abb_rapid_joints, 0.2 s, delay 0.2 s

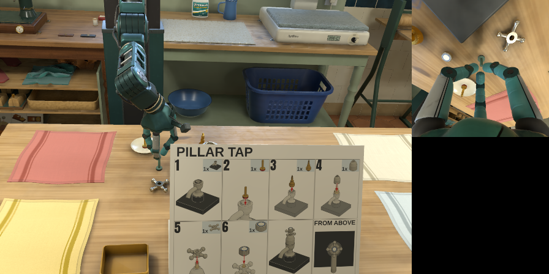R joints 3 25 62 38 -100 74, 497 47 60, 0 0 -100, 27 -96 0, 9, tips 0 -13 152, 12 7 152, -10 6 153. Torso joints 818. Base. Camera 1394 -32 716, -81 19 -55, 19 98 7
MoveAbsJ [2.9,25.4,61.6,38.3,-99.8,73.6], vmax, fine, tool0;
g_MoveTo 9.4;
Set_thumb [0.0,-13.1,152.3];
Set_index [12.1,7.0,152.4];
Set_middle [-10.4,6.0,152.7];
Set_torso [818.2];
Set_base [0.0,0.0,0.0];

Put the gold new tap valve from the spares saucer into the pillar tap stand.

MoveAbsJ [6.3,12.2,86.9,40.8,-104.0,87.5], vmax, fine, tool0;
g_MoveTo 21.0;
Set_thumb [0.0,-18.7,152.2];
Set_index [15.7,9.2,152.5];
Set_middle [-16.6,9.5,152.8];
